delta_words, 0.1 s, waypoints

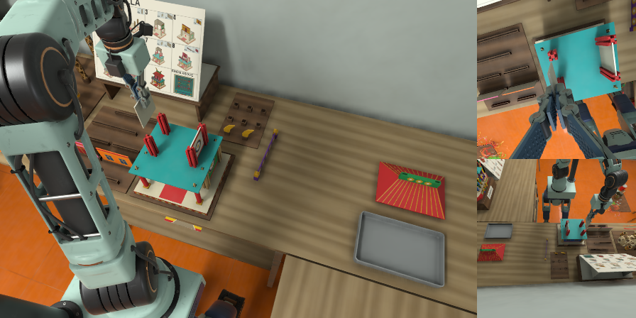R -271 627 578, 0 100 0, 95 0 -31, 2. Base. Camera 1745, -2 85 53, 100 3 0

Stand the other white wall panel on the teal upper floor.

R right 3 down 13 ccw 1 close 2 B500500500
